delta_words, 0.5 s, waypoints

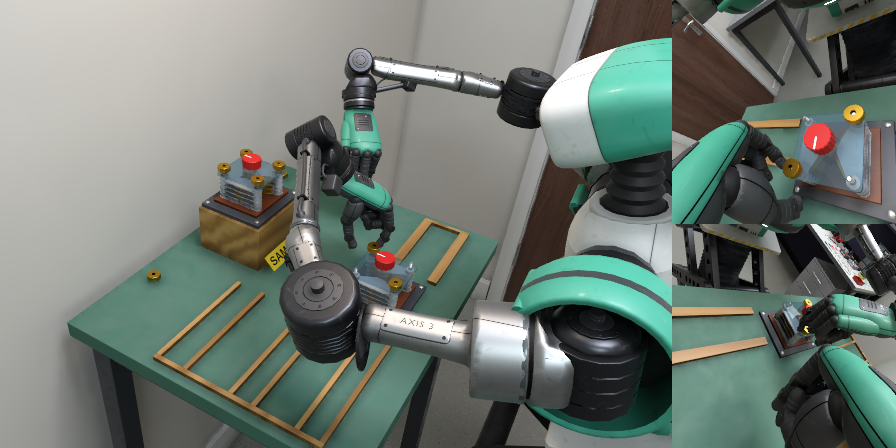R 104 608 1029, -1 100 0, 15 0 -99, 0, tips 21 44 80, 18 48 125, 6 44 74, -10 40 66, -23 39 60. L 102 627 855, 1 100 0, -99 1 -17, 19, tips 15 -24 124, 14 -73 126, 6 -43 74, -10 -40 66, -21 -39 60. Base. Camera 709, 5 57 82, 100 -8 0

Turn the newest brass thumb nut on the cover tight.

R up 1 near 2 tipaway 0t500500499i500501500m500500500r500500500l500500501 L right 34 near 14 tipaway 0 close 2t500500500i501504500m500500499r500500499l500500500 B500500500
